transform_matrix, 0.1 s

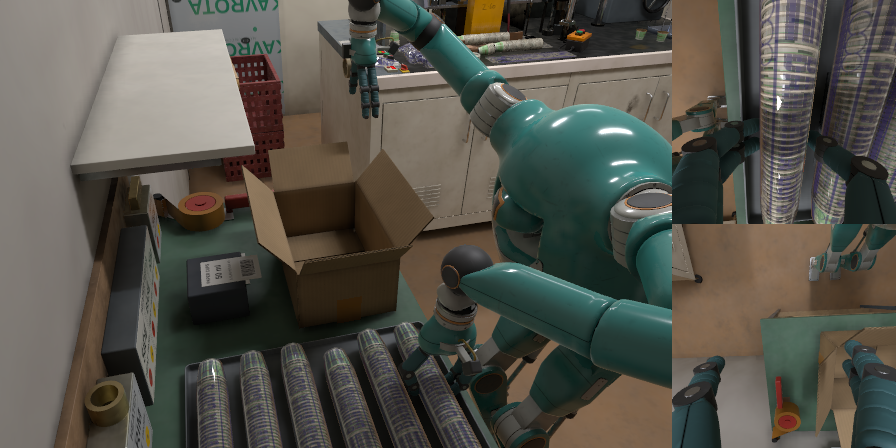R 355 -383 283, 0 -2 -100, 0 100 -2, 126, tips 0 -75 146, 12 74 147, -12 74 147. L 414 247 34, 12 1 -99, 99 1 12, 46, tips 0 31 145, 12 -32 147, -12 -32 147. Base. Camera 700 753 727, -20 -81 -56, -97 24 0
right matrix: -1.000 -0.004 -0.004 0.355 -0.004 1.000 -0.020 -0.383 0.004 -0.020 -1.000 0.283; gripper: 0.126; thumb: 0.000 -0.075 0.146; index: 0.012 0.074 0.147; middle: -0.012 0.074 0.147
left matrix: -0.008 0.993 0.119 0.414 1.000 0.007 0.008 0.247 0.007 0.119 -0.993 0.034; gripper: 0.046; thumb: 0.000 0.031 0.145; index: 0.012 -0.032 0.147; middle: -0.012 -0.032 0.147
base: 0.000 0.000 0.000

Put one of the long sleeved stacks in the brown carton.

left matrix: -0.008 0.993 0.119 0.412 1.000 0.007 0.008 0.249 0.007 0.119 -0.993 0.046; gripper: 0.031; thumb: 0.000 0.022 0.144; index: 0.012 -0.024 0.146; middle: -0.012 -0.024 0.146
